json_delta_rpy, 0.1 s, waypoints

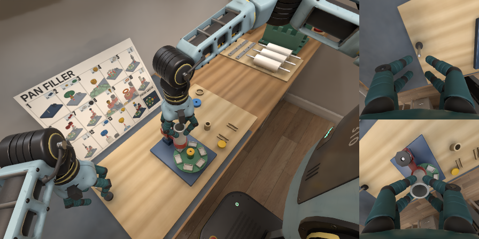R 420 45 165, -2 0 -100, -56 -83 2, 10, tips 19 -12 130, 19 14 130, -19 15 130, -19 -14 130. L 471 323 138, -1 0 -100, -34 -94 0, 24, tips 19 20 131, 19 -20 131, -19 -21 131, -19 20 131. Base. Camera 204 261 608, 43 -43 -79, -74 -67 -3

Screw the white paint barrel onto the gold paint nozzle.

{"right": {"position": {"x": -0.2, "y": -2.8, "z": 0.0}, "rotation": {"roll": 0.0, "pitch": -0.1, "yaw": -58.2}, "grip": 0.00, "thumb": {"thumb_x": -1.3, "thumb_y": 10.6, "thumb_z": -4.3}, "index": {"index_x": 2.0, "index_y": -21.3, "index_z": -10.8}, "middle": {"middle_x": 2.0, "middle_y": -21.5, "middle_z": -10.0}, "ring": {"ring_x": 2.0, "ring_y": 23.3, "ring_z": -11.7}}, "left": {"position": {"x": 0.5, "y": -0.2, "z": 0.9}, "rotation": {"roll": 0.3, "pitch": 0.0, "yaw": 0.0}, "grip": 0.22, "thumb": {"thumb_x": 0.0, "thumb_y": 0.2, "thumb_z": 0.1}, "index": {"index_x": 0.0, "index_y": -0.7, "index_z": -0.1}, "middle": {"middle_x": 0.0, "middle_y": 0.1, "middle_z": 0.1}, "ring": {"ring_x": 0.0, "ring_y": 0.0, "ring_z": -0.3}}, "base": {"forward": -0.1, "left": 0.3, "turn_left": 0.0}}
